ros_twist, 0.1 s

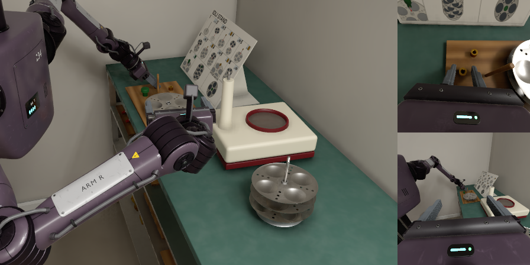R 472 -49 368, -26 96 -9, 96 27 2, 110. L 294 746 29, 65 22 -73, 33 -95 0, 36. Base. Camera 575 -922 837, -5 85 -52, 100 8 4

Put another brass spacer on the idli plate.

right_twist: {linear: {x: 0.000, y: 0.000, z: 0.000}, angular: {x: 0.00, y: 0.00, z: 0.00}}
right_gripper: {position: 0.110}
left_twist: {linear: {x: 0.000, y: 0.000, z: 0.000}, angular: {x: 0.00, y: 0.00, z: 0.00}}
left_gripper: {position: 0.000}
cmd_vel: {linear: {x: 0.000, y: 0.000}, angular: {z: 0.00}}
